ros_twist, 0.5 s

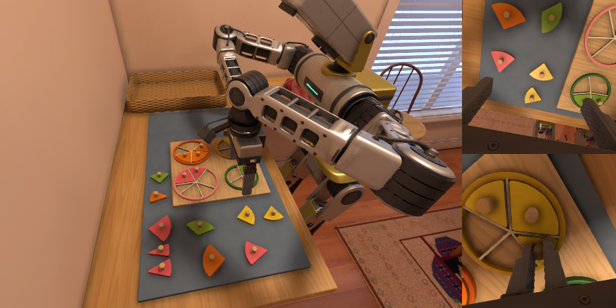R 318 -55 888, 0 -1 -100, -93 37 0, 12. L 400 238 1077, 0 0 -100, 0 -100 0, 110. Base. Camera 531 640 1497, -19 -73 -66, -97 22 4

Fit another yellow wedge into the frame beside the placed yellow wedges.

right_twist: {linear: {x: 0.000, y: -0.002, z: 0.049}, angular: {x: 0.00, y: 0.00, z: 0.00}}
right_gripper: {position: 0.022}
left_twist: {linear: {x: -0.016, y: 0.051, z: -0.085}, angular: {x: 0.00, y: 0.00, z: 0.22}}
left_gripper: {position: 0.040}
cmd_vel: {linear: {x: 0.000, y: 0.000}, angular: {z: 0.000}}
